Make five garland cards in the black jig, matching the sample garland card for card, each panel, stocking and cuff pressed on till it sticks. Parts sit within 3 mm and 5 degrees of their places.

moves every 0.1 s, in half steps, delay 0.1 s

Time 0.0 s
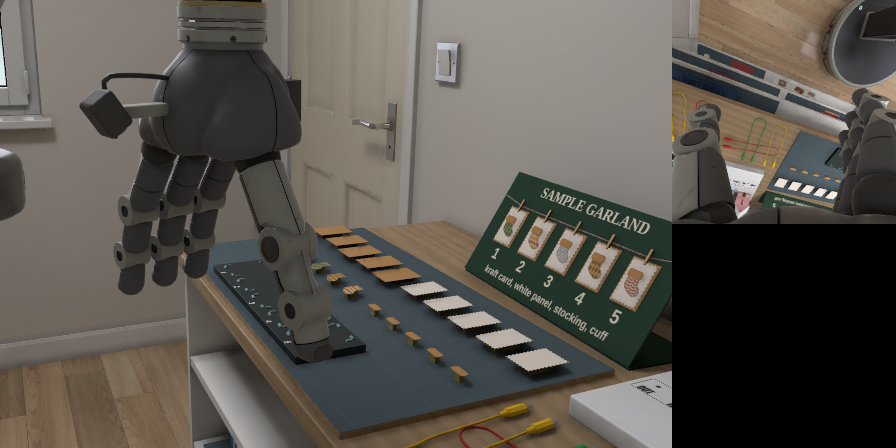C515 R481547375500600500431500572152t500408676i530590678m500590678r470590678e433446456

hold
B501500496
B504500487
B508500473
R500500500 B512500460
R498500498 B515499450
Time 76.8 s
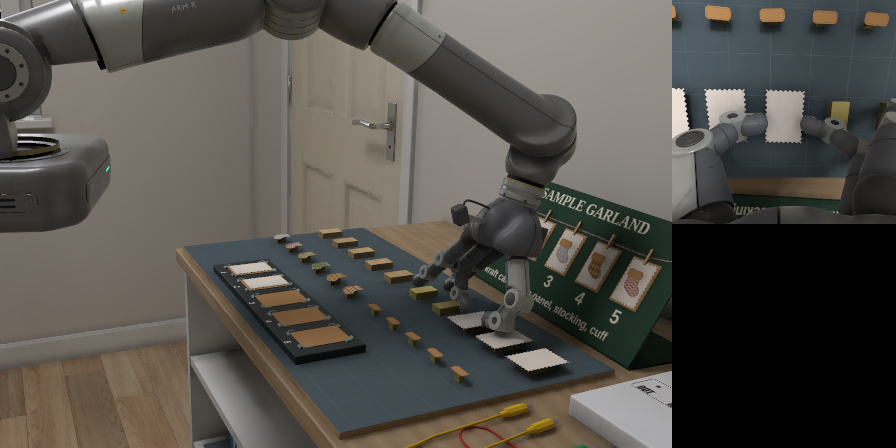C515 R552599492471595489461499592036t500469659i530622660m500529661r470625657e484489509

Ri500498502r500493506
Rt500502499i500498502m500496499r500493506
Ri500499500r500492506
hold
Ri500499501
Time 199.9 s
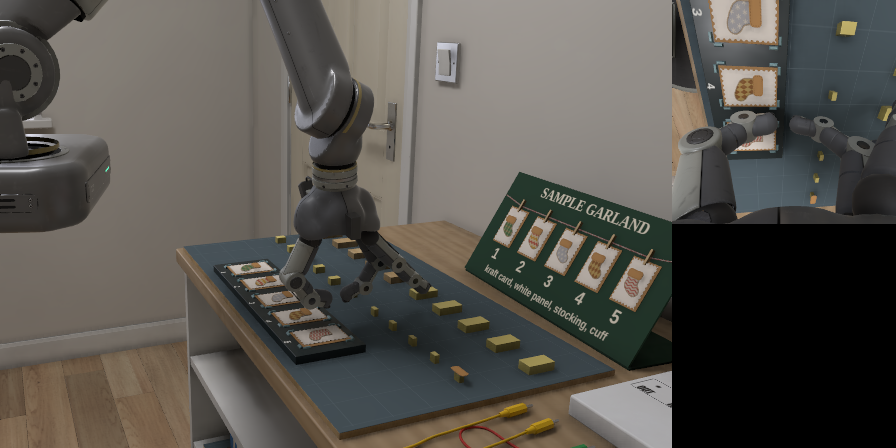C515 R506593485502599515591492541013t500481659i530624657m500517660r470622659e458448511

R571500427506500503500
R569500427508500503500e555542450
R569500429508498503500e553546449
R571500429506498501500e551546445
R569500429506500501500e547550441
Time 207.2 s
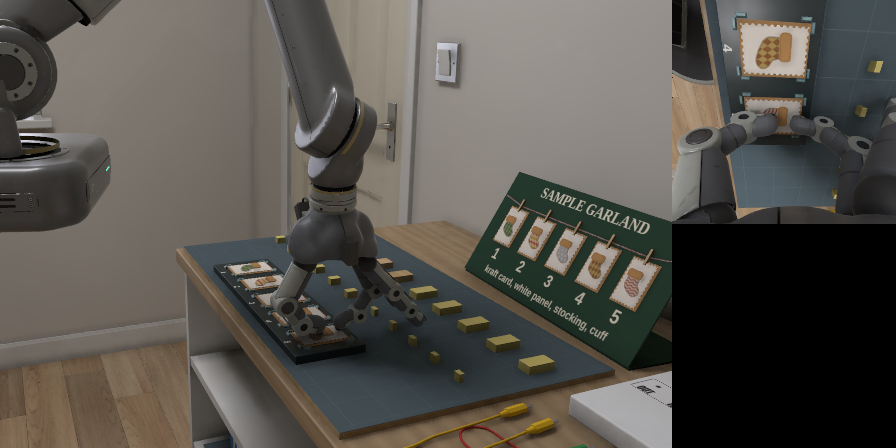C515 R500597477499599511591496541013t500481658i530619662m500517661r470619662e459448510

R513494507501500494500i500504497r500504497
R517500508499500494500i500504496r500504496
R517504510499502494500i500504497r500503497
R511508507r500503497
R502510502502500498500
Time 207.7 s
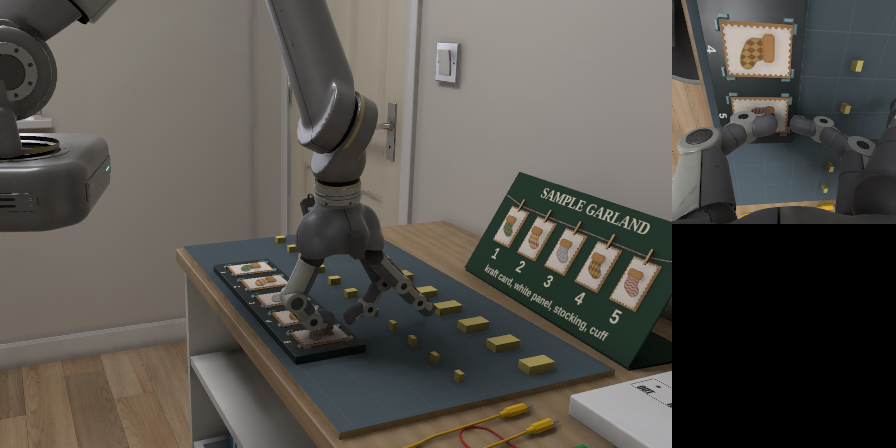C515 R503597479504599511591492540013t500481658i530624657m500517661r470620661e459448510

R500512500e508510501
R500512498e509510505
R500510500r500504496e506506499
Rr500504496
hold
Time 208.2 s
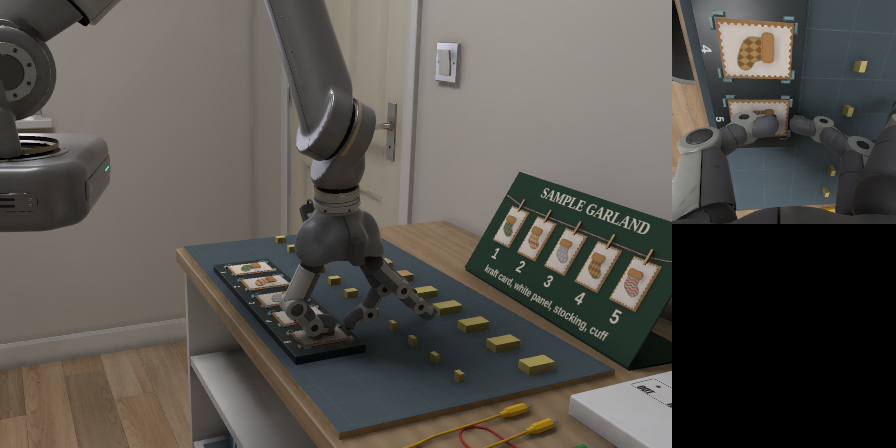C515 R503599479504599512591491540012t500482656i530625657m500517661r470622660e460449510

hold
Rt500498503
hold
Rt500498504
hold
R502504502t500493504m500504499
R502492502t500482504m500513500
R500476502500498500500t500473506m500521505
R495466507500488500500t500468510m500520509
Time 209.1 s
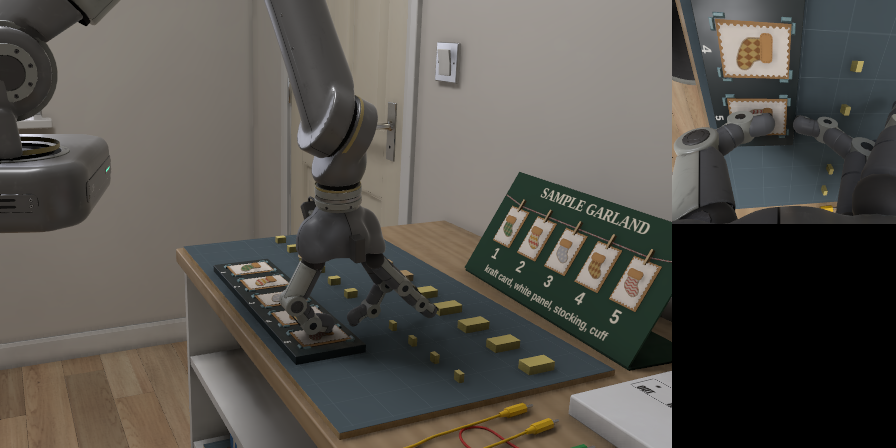C515 R503597479504599512591492540027t500473660i530625657m500524660r470622660e459448510

R489462513498476500500t500485507
R488470519496468500500t500497504
R486480523498464500500
R486484521498464500500t500503500
R486482521496464500500t500503499
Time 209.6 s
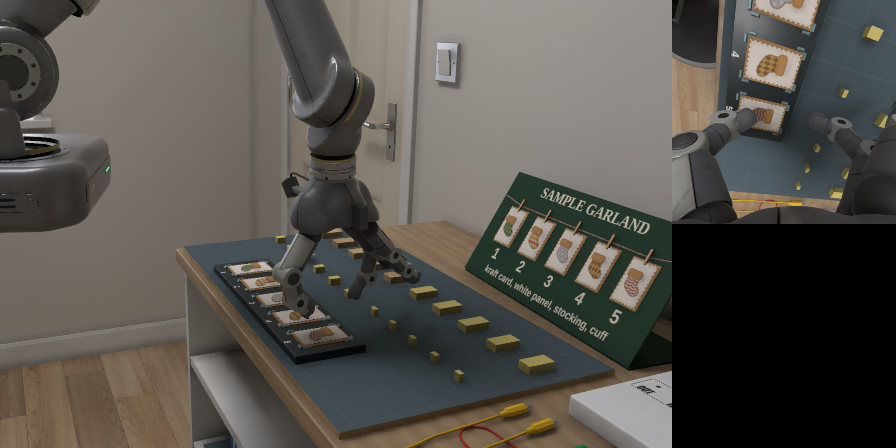C515 R500589484501599510575492566062t500455668i530625657m500541669r470622660e450440510

R484482524496464500500e475486510
R484482524498464502500
R486482521498464502500
R486484521496464500500
R484482524496464498500
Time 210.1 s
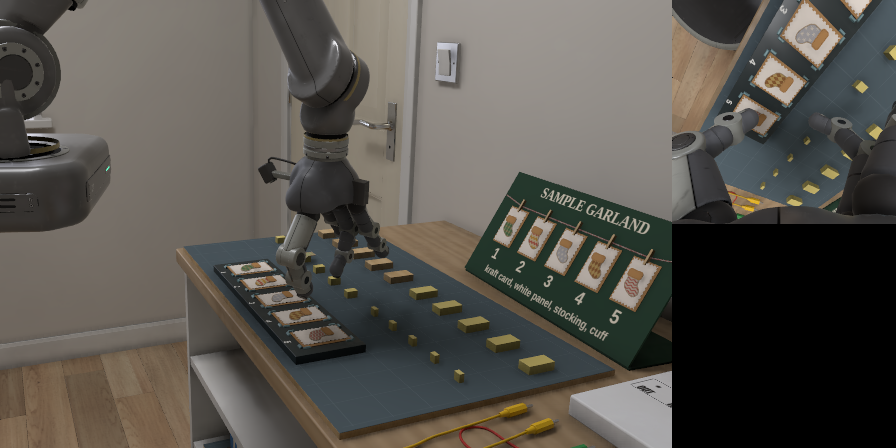C515 R496583490498600507547495588060t500457667i530625657m500541669r470622660e443436510

R484482524498466498500
R486482521498466500500
R486482521498464500500
R484484524498464498500e472486501
R484484522498464498500
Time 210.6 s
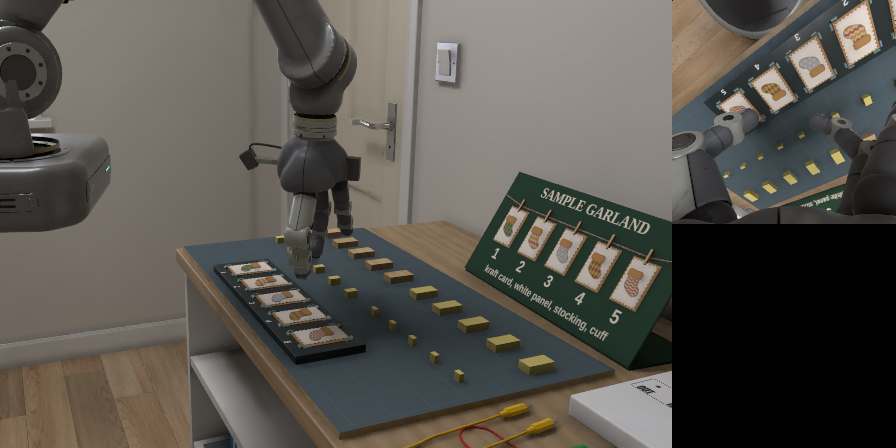C515 R491578496498600504513497599060t500457667i530625657m500541669r470622660e435431509

R484482522498464498500
R484482522498464498500
R484482524498466498500
R484482524498466498500
R486482521498466498500
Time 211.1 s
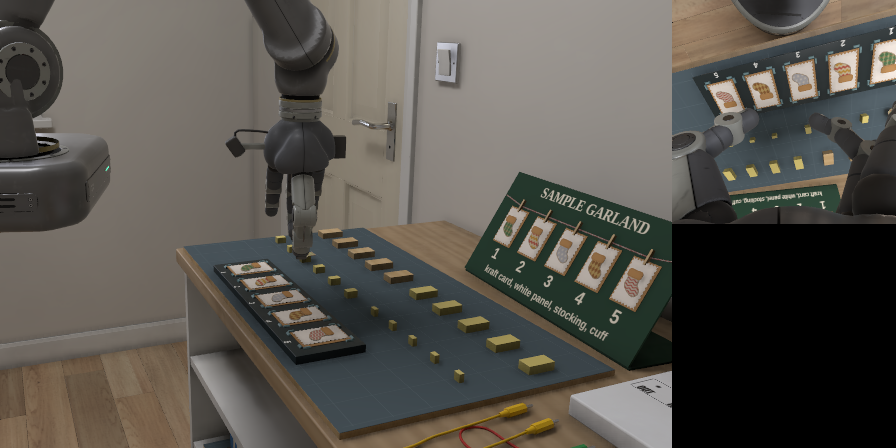C515 R487574502499600501482499598060t500457667i530625657m500541669r470622660e428427507

R486484519498468498500
R489488515500476500500
R493494511500484500500
R498498504
hold
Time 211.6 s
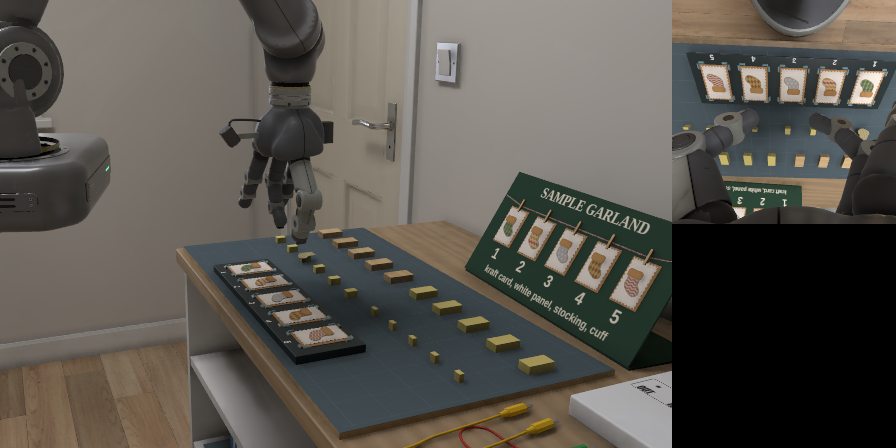C515 R484571506500600500459500591060t500457667i530625657m500541669r470622660e422424504

R500500500500500500500
hold
hold
hold
hold
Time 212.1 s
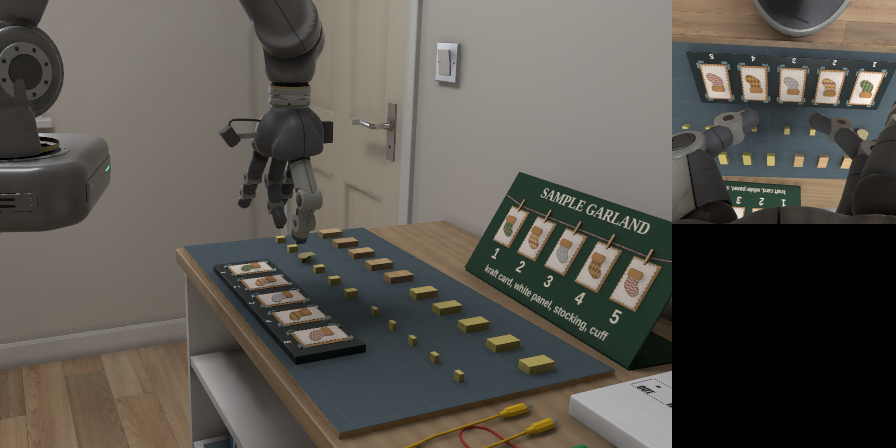C515 R484571506500600500459500591060t500457667i530625657m500541669r470622660e422424504

hold
hold
hold
hold
hold
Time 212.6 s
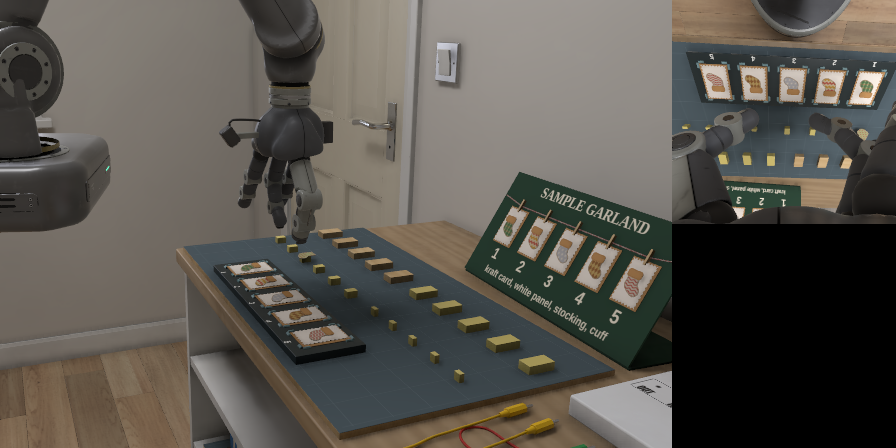C515 R484571506500600500459500591060t500457667i530625657m500541669r470622660e422424504

done
